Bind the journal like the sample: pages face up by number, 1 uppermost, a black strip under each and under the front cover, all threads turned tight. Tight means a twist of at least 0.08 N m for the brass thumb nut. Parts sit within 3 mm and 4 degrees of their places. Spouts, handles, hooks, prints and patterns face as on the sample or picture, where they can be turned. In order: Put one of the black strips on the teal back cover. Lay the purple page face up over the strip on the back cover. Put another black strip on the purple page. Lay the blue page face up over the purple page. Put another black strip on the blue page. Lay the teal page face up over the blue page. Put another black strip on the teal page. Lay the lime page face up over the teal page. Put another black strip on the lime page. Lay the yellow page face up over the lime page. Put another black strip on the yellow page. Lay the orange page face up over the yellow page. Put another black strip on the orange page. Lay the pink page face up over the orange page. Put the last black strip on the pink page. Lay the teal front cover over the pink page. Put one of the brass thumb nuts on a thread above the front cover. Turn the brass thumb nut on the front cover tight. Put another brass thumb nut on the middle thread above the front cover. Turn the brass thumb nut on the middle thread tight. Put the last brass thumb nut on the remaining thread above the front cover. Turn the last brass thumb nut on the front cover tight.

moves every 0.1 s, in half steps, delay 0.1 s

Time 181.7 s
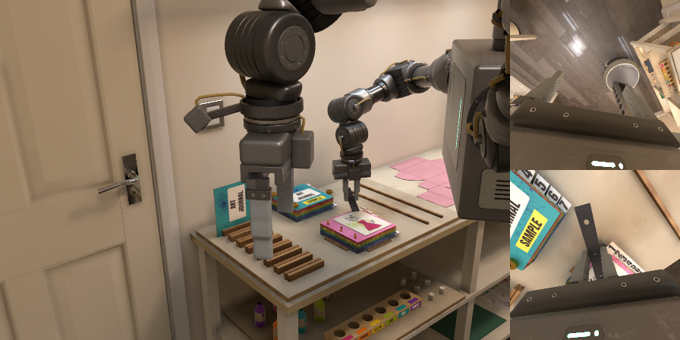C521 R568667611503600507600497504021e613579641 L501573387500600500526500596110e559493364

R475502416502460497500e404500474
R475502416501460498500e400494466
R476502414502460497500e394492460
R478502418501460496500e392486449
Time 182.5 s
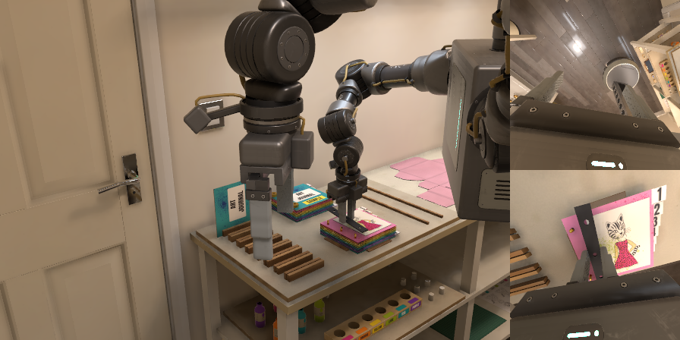C521 R559668579502599511584492554021e573575626 L501573387500600500526500596110e559493364

R498500489498496499500e483488489
Re496490499
hold
hold
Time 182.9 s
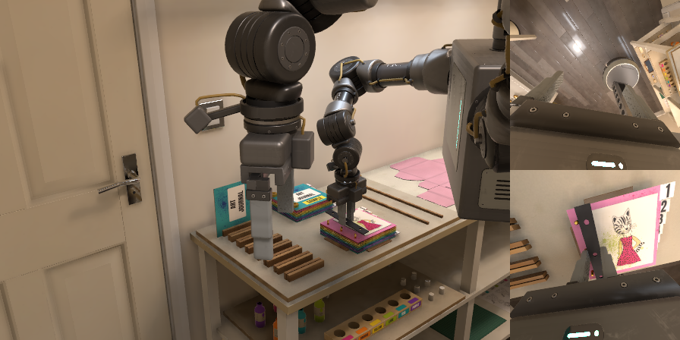C521 R559668577502599511582492557021e568572622 L501573387500600500526500596110e559493363

hold
R495500497
R488500492e483490486
R482502488e475486480
R480502487e475484480
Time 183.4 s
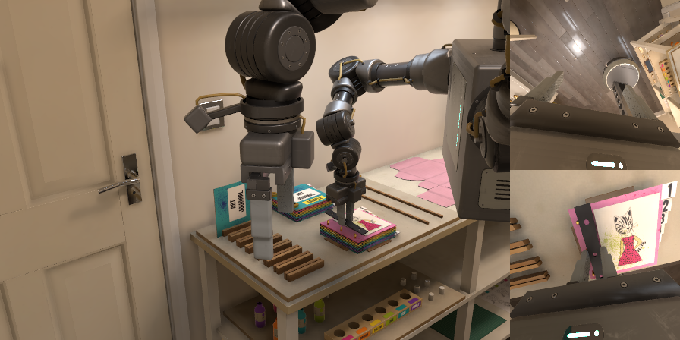C521 R558668576502599511582492557021e566571621 L501573387500600500526500596110e559493363

R487502491e485492487
R492502497e494500491
R500508500
R502510501
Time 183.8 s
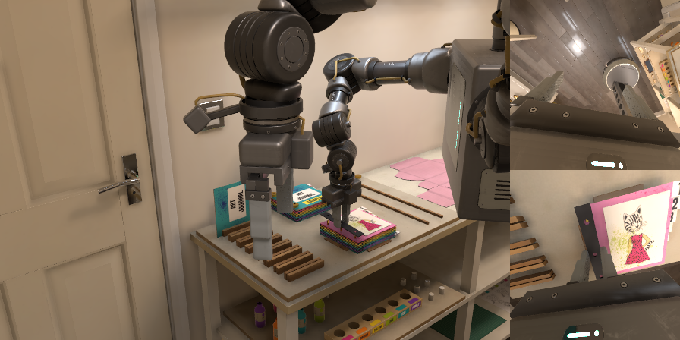C521 R555668574502599511582492557021e563569619 L501573387500600500526500596110e559493363

R502514501
R500516500499498502500
R500514500493498503500
R500510500489500502500
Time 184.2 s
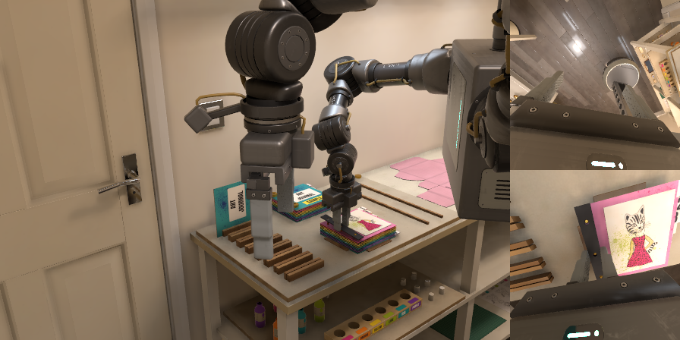C521 R555671575502599511582492557021e563572619 L501573387500600500526500596110e559493363

R502508501484500502500
R502508501486500503500e544516532
R500504500491500503500
hold
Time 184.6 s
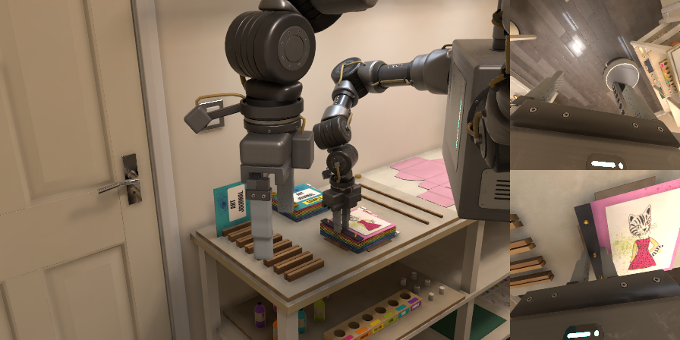C521 R555673575500600502582499558021e571574624 L501573387500600500526500596110e559493363

hold
hold
R500500500501500498510
R502500501500500500507
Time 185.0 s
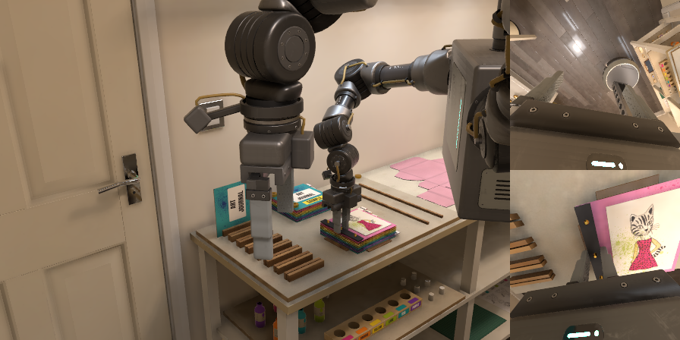C521 R555673574500600500582500558021e572575625 L501573387500600500526500596110e559493363

hold
hold
R497494501
R497484501
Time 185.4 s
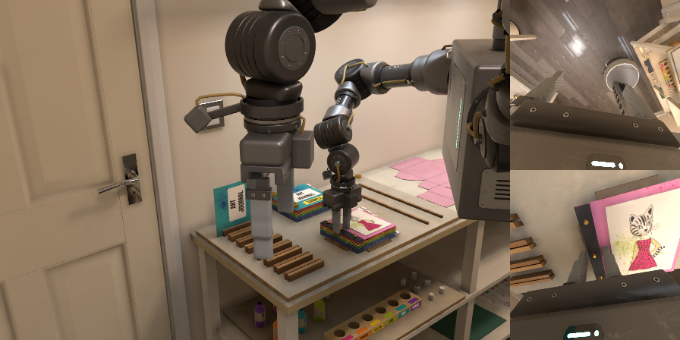C521 R555673575500600500582500558028e572575625 L501573387500600500526500596110e559493363

R488468504500492500500
R473450508500482500500
R455438513500474500500
R443436517501466498500
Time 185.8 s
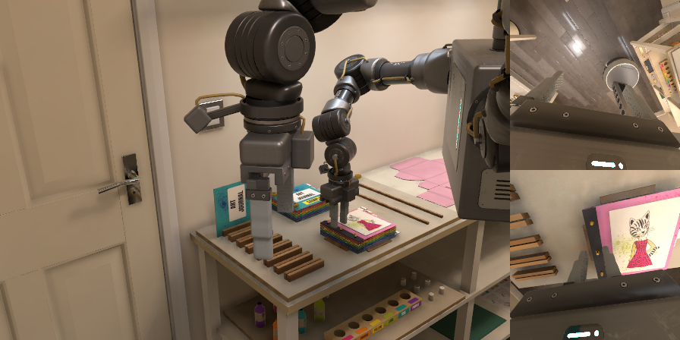C521 R552667575500600500578500562028e572570626 L501573387500600500526500596110e559493363

R436438520501460498500
R432436519500458500500
R432438519500460500500
R433438520500460500500e483442486
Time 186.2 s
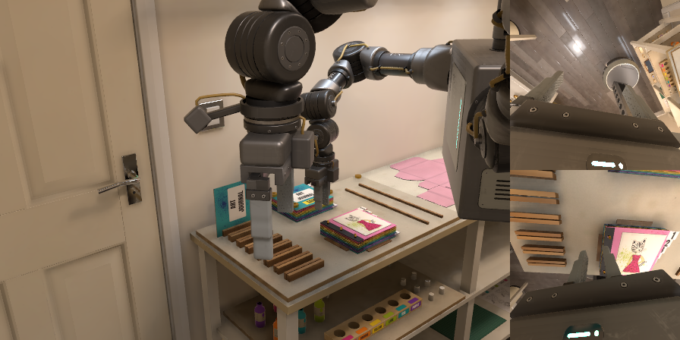C521 R540654579500600500559500581028e570560625 L501573387500600500526500596110e559493363

R433438520500458500500e480432479
R433436520500458500500e481432478
R433444520500460500500e479450474
R429452520500460500500
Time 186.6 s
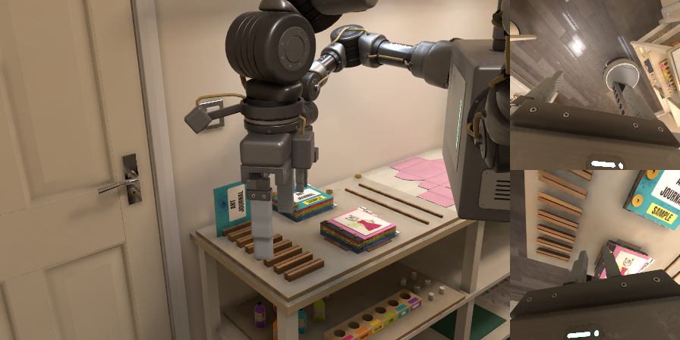C521 R526641583500600500533500594028e566547621 L501573387500600500526500596110e559493364

R428470521500458500500
R427482523500458500500
R424492524502458501500
R422496522501460503500
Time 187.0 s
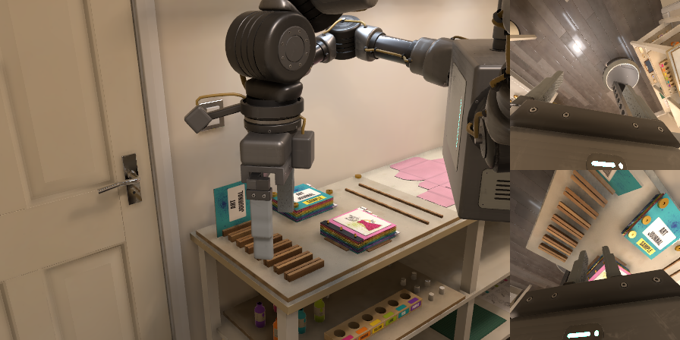C521 R511634588501600500504500600028e560542615 L501573387500600500526500596110e559493363

R424498524499460502500
R424500524500458500500
R424500524502458501500
R422500522502458501500
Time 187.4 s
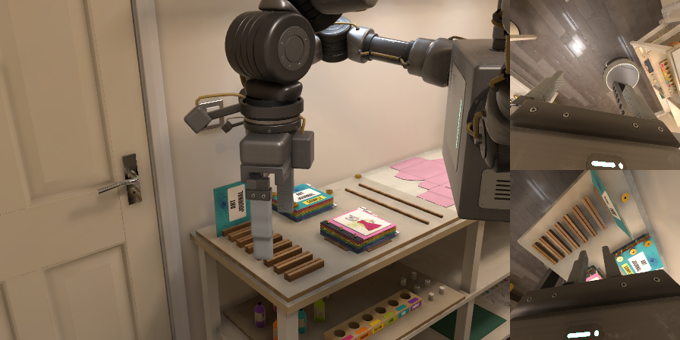C521 R495633592501600499476501597028e551542605 L501573387500600500526500596110e559493363

R427502523500462500500
R436508520500466500500
R448514516502474501500
R466518511501482503500
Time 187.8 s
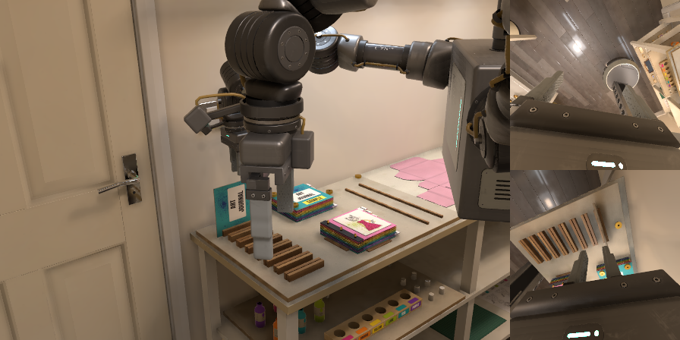C521 R481634597501600499450501587028e541547588 L501573387500600500526500596110e559493363

R481516507501490503500
R492514504
hold
hold
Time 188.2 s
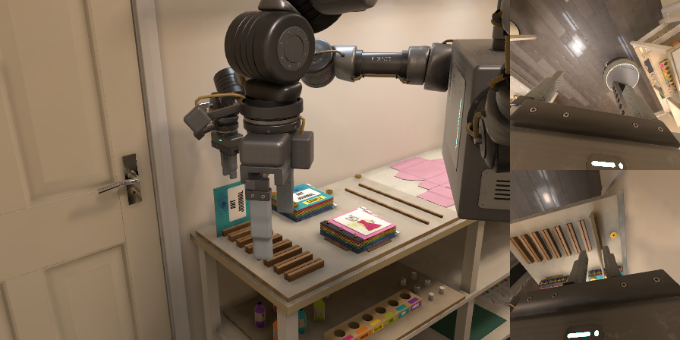C521 R476637598500600499443500582028e537554580 L501573387500600500526500596110e559493363

hold
R502510501
R502522501
R502540501
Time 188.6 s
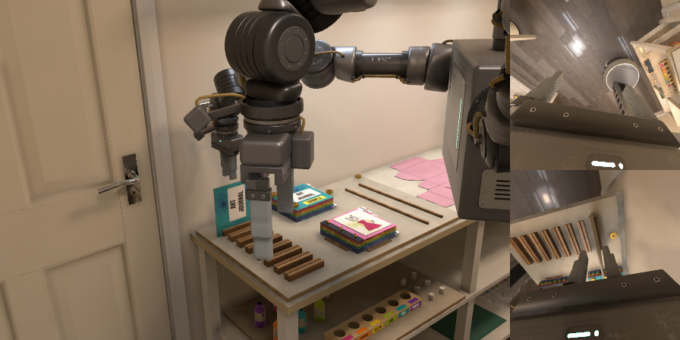C521 R476638598500600500443500582028e537554580 L501573387500600500526500596110e559493363

R499550502
R499552502
R499542502
R500524500
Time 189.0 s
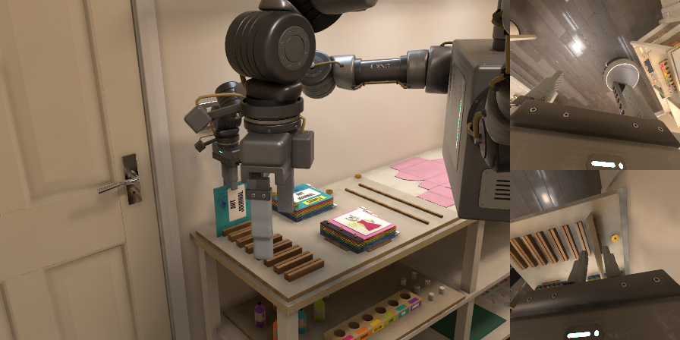C521 R476647598500600500443500582028e537562579 L501573387500600500526500596110e559493363

R500510500
hold
hold
hold
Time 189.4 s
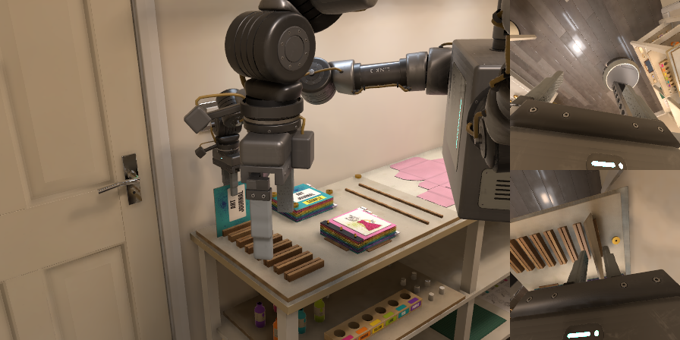C521 R476650599500600500443500582028e537565578 L501573387500600500526500596110e559493363

R500500500500500500472
hold
hold
hold
hold
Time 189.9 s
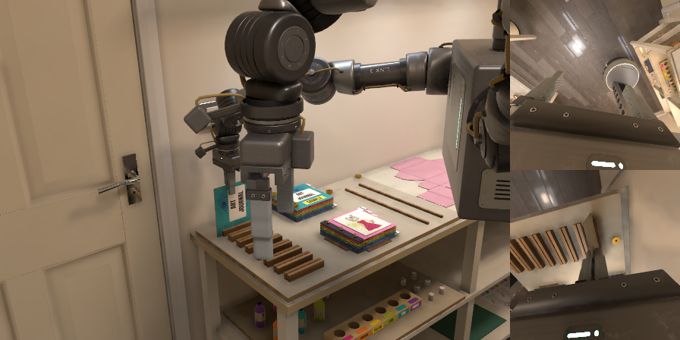C521 R476650599500600500443500582002e537565578 L501573387500600500526500596110e559493363

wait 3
R502490501
R502476501
R500454500
R503438499e503456507
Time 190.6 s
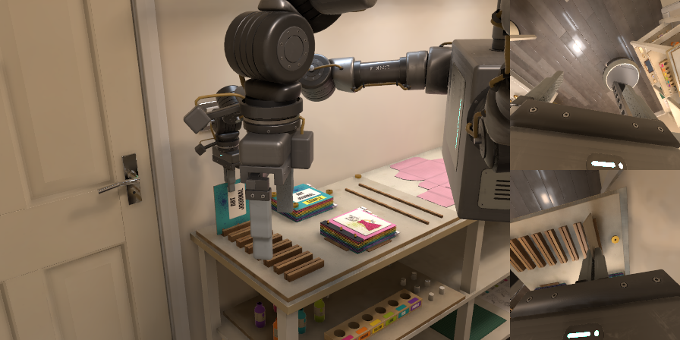C521 R476647599500600500443500582002e537563579 L501573387500600500526500596110e559493363

R508422503
R516420508
R532422524
R552430537
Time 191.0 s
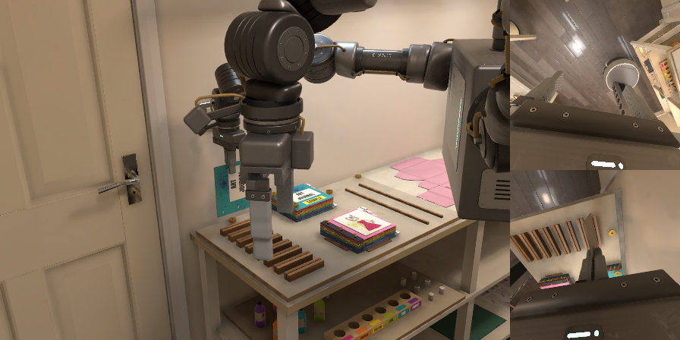C521 R477632600500600500443500582002e538551583 L501573387500600500526500596110e559493363

R572444551
R584460559
R593480563
R596494565
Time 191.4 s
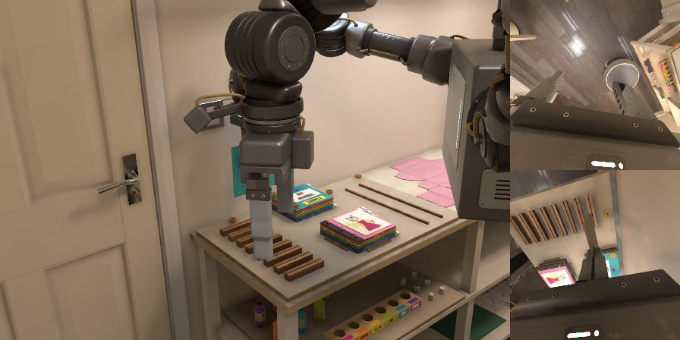C521 R492622610499600500443500582002e551537602 L501573387500600500526500596110e559493363

R595500559498502499500
R591504551493504500500
R583508531487510501500
R575512510481516504500
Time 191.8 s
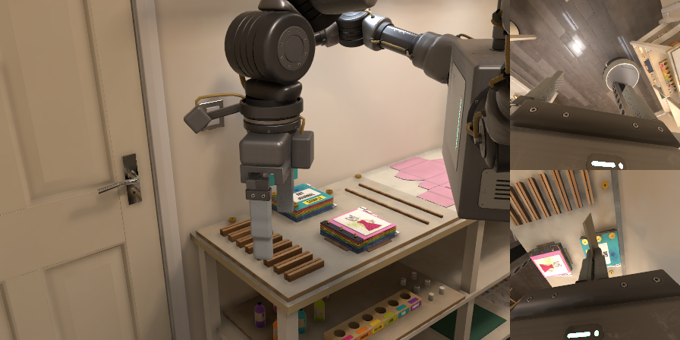C521 R511622622499600497444502583002e569534621 L501573387500600500526500596110e559493363

R569514491475520505500
R564516480469522506500
R558516474467524507500
R557518473467526507500e594532544
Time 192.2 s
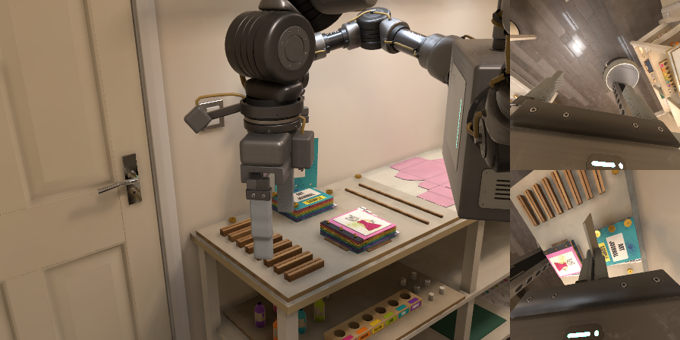C521 R525625620493598479457516589002e587538634 L501573387500600500526500596110e559493363

R558516474467526507500e594536536
R558516474467524507500
R558516474467524507500
R558516474468524508500
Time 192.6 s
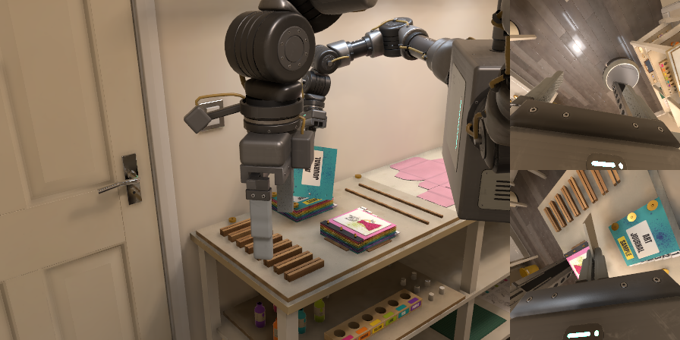C521 R537629614483590460472535589002e606546642 L501573387500600500526500596110e559493364

R557514476469524506500
R557514476467526507500
R557514476467526507500
R556514477468524508500
